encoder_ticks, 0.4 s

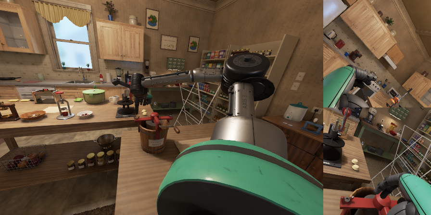R joints 10 125 -6 114 67 -72 107, 456 -518 1165, 27 -18 -95, 30 -92 26, 71, tips 15 4 125, 23 89 125, 6 89 125, -10 40 66, -22 39 60. L joints 17 -5 13 135 13 -45 67, 530 255 1245, 83 -54 9, -51 -82 -25, 96, tips 15 12 123, 21 -106 124, 4 -106 125, -13 -107 122, -28 -104 102. Torso joints 283. Base. Head -60 18. Camera 80 -81 1386, 45 -82 -35, -86 -50 7
2163,3471,1979,3350,2815,1226,3267,71,15,4,125,23,89,125,6,89,125,-10,40,66,-22,39,60,2242,1996,2195,3582,2200,1538,2805,96,15,12,123,21,-106,124,4,-106,125,-13,-107,122,-28,-104,102,283,0,0,2048,1365,2256

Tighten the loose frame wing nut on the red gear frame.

done
